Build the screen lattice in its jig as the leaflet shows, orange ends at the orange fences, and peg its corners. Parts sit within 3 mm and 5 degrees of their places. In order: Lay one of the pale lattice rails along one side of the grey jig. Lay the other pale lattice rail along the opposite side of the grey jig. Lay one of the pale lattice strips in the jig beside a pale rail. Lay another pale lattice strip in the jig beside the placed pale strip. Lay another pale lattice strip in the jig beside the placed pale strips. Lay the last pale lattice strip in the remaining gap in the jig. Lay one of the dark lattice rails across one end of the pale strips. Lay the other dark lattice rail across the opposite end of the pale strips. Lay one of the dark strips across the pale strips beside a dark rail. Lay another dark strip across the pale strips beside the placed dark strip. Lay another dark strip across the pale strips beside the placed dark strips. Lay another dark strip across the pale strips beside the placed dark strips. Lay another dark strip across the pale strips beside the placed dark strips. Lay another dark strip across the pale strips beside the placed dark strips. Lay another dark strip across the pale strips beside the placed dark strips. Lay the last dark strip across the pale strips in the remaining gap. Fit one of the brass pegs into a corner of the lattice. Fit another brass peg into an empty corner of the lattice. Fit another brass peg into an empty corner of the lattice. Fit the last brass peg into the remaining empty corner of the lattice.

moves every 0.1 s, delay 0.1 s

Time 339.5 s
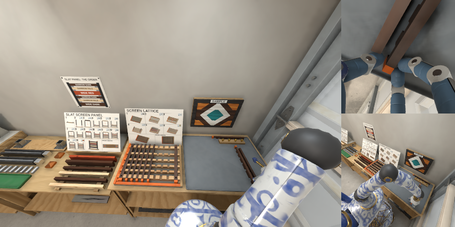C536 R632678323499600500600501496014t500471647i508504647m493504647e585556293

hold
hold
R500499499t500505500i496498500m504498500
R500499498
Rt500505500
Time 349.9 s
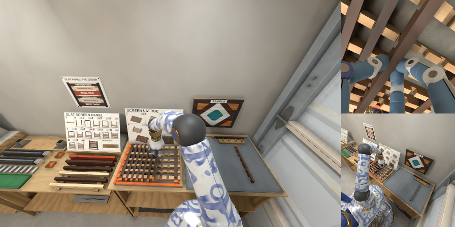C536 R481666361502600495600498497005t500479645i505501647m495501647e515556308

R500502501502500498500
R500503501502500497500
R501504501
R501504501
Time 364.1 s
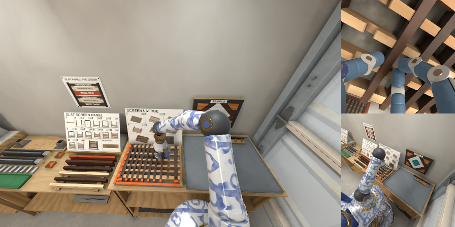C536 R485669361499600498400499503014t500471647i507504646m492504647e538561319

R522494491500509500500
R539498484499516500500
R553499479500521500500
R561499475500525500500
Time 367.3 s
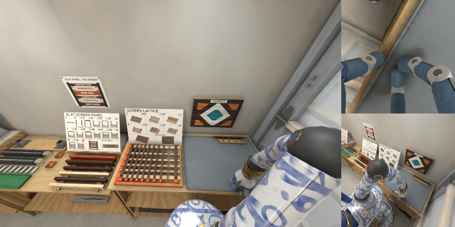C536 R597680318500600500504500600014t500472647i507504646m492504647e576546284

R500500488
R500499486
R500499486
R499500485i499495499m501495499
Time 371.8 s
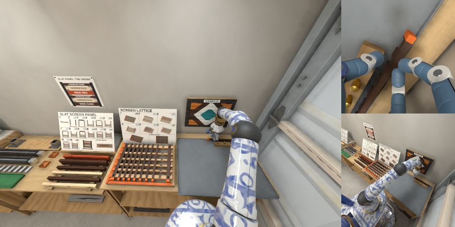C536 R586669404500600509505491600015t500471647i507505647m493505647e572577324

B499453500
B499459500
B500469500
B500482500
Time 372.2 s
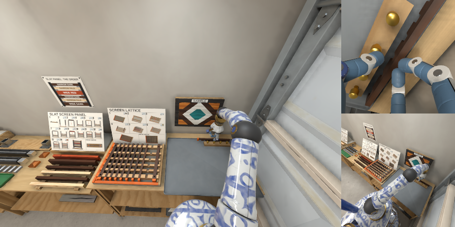C536 R586669404500600509505491600015t500471647i507505647m493505647e571577324

hold
hold
hold
hold
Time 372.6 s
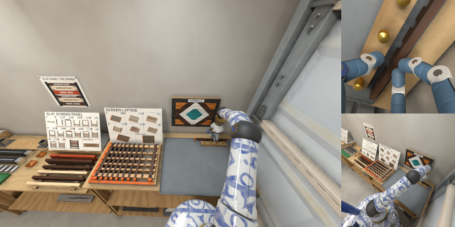C536 R586669404500600509505491600015t500471647i507505647m493505647e572577324

hold
hold
R501501504
R502502509
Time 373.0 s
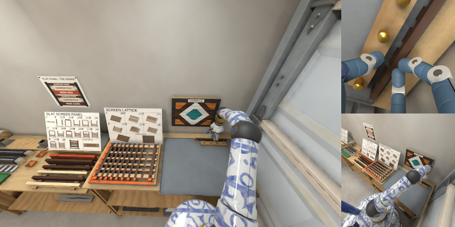C536 R586669404500600509505491600015t500471647i507505647m493505647e572577324

R502505512
R502508511
R501513507
R500516503
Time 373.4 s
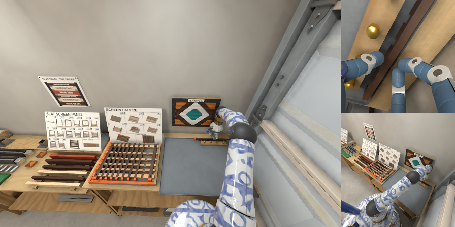C536 R587672408499600508505492600015t500471647i507505647m493505647e572584328

R500514501
R500511500
hold
hold
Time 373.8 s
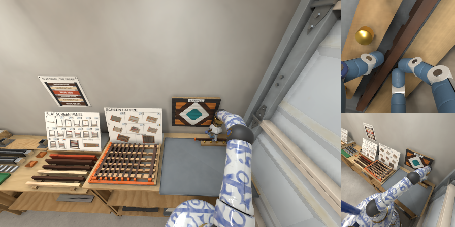C536 R587678409500600509505491600014t500472646i507505647m493505647e572586329

R500500499
hold
Rt500499500
hold
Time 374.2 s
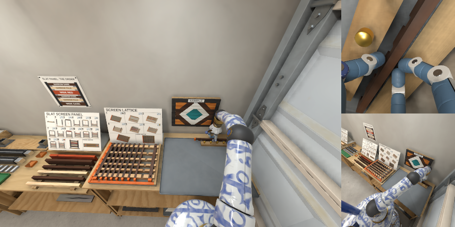C536 R587678409500600509505491600014t500473646i507505647m493505647e572586329

Rt500498500
R501500500t500497500
hold
Rt500497501
hold
Rt500498502
Rt500499502
Rt500504501i496497500m504497500
Rt500506500
Rt500507500
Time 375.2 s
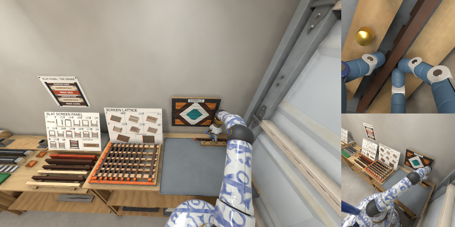C536 R587678409500600509505491600013t500473647i507504647m493504647e572586329

Rt500507500i497499499
R500500500t500508496i488494492m512494492
Rt500516491i478488483m522488483
Rt500522487i471484475m529483475
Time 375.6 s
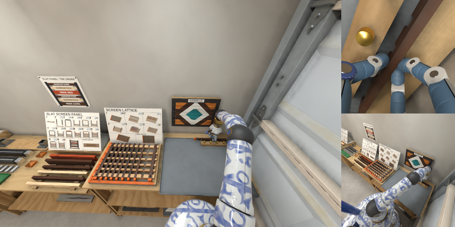C536 R587678409500600509505491600008t500479648i506503648m494503648e572586329

hold
R500497500
R500493500i472485477
R500482500
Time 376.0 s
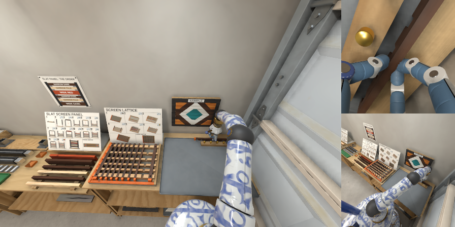C536 R587678409500600509505491600005t500480646i505502646m495502647e572586329

R500468500
R496463498500498500500
R488468495500496500500
R474478491500491501500
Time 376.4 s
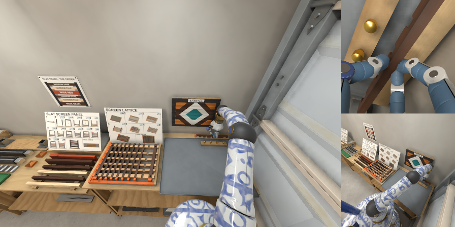C536 R586665408500600509503491600005t500480646i505502646m495502647e570578325

R458490485499486501500
R447497481499481500500
R438500478499478500500
R436500477499477501500
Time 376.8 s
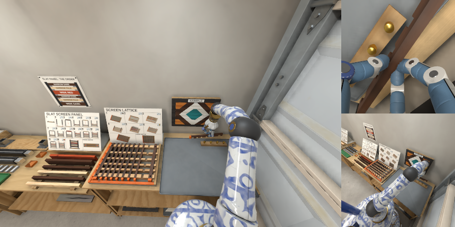C536 R570661403498600509485491598005t500480646i505502646m495502647e566569321

R435500477499477501500
R435499477499477500500e484486492
R435500477499478500500
R435500477498478501500
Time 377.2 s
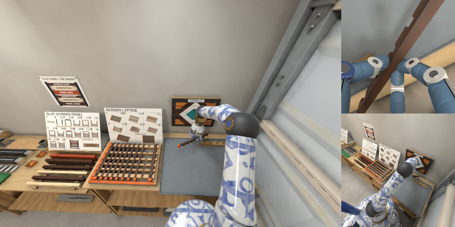C536 R543661393495600508453491588005t500480646i505502646m495502647e558561317

R435499477498477501500
R436500477499477500500
R436500478500477500500
R435499478499477501500
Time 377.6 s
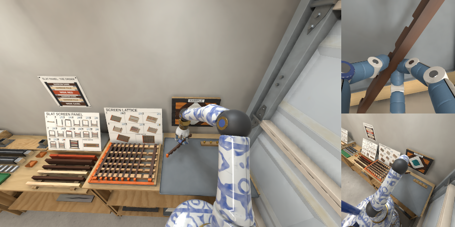C536 R512661382494600504424492565005t500480646i505502646m495502647e547557316

R436500477499478501500
R435500477499478500500
R435500477499477500500
R438500478500478500500
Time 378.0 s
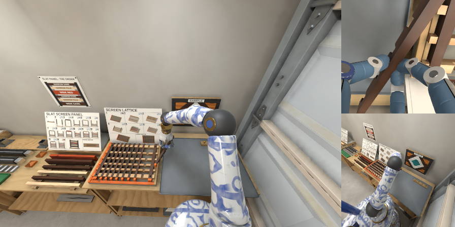C536 R485661372493600501407493536005t500480646i505502646m495502647e535559318

R439501478500479500500
R448505482500482500500
R463511487500487501500
R479513493500492501500
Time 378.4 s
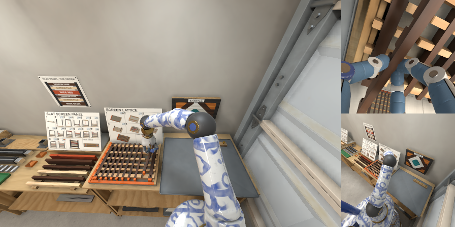C536 R462662363494600498401494509005t500480646i505502646m495502647e524565320

R491510496
R498506499
hold
hold
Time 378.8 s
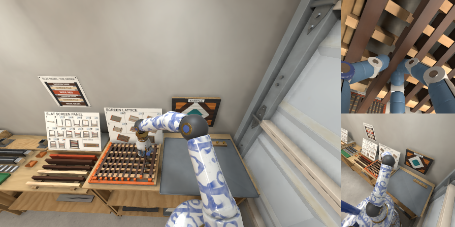C536 R458666362493600498400493504005t500480646i505502646m495502647e522567322

hold
R500500500500500501500
R500502499501500502500
R501503498501499502500
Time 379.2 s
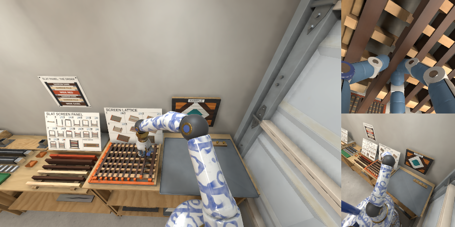C536 R458666362492600498400492504005t500480646i505502646m495502647e522567322

R501504499
R500504500500500501500
R500505500501500500500
R500505499
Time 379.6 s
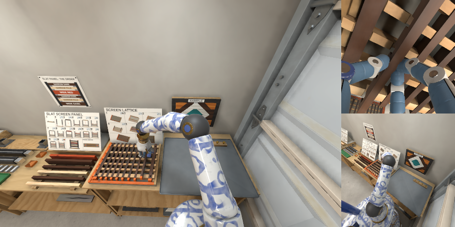C536 R458668361490600499401490503005t500480646i505502646m495502647e523566322

R500505499502500500500
R500505500
R500504500502500500500
R500503500
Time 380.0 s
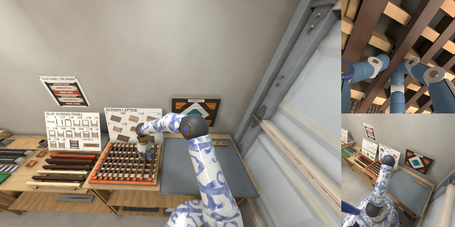C536 R458671361490600502401490503005t500480646i505502646m495502647e522566321

hold
hold
R500500500t500501498i489495492m512495492
Rt500492500i502502500m498502500
Rt500490500
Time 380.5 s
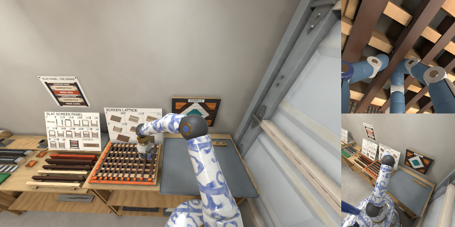C536 R458671361490600502401490503008t500476646i506502646m494502646e522566321

Rt500491499
Rt500499500
Rt500503501
Rt500505501
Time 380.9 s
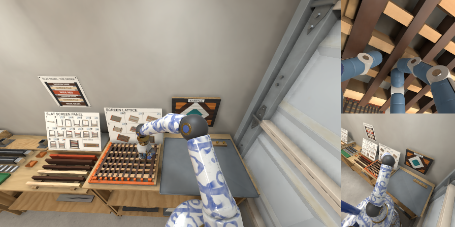C536 R458671361490600502400490503014t500471646i507503646m492504647e522566321

hold
hold
hold
R500496500
R499490500e504498500
